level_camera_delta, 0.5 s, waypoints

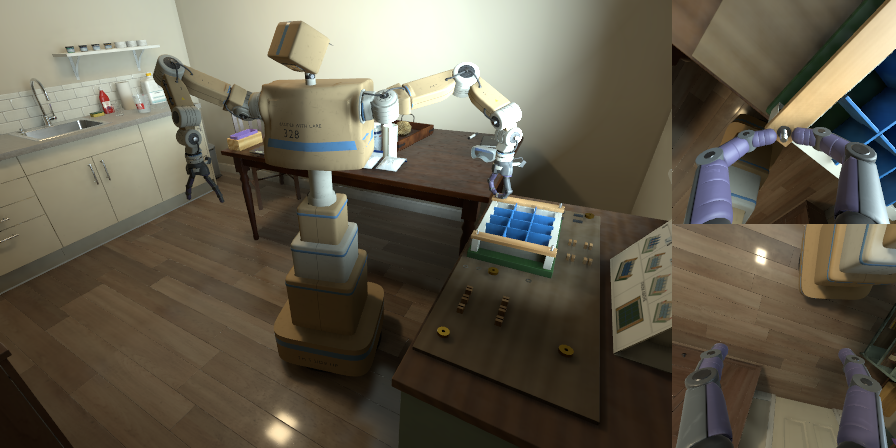R -539 565 1251, 0 100 0, 96 0 -29, 126, tips 0 -74 146, 0 74 147. L 575 617 1235, 0 100 0, 22 0 -98, 15, tips 0 16 130, 0 -16 131. Base. Camera 713, -3 49 87, 100 6 0

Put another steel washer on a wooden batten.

R500500500 L473457470501527500501t500500500i500500500
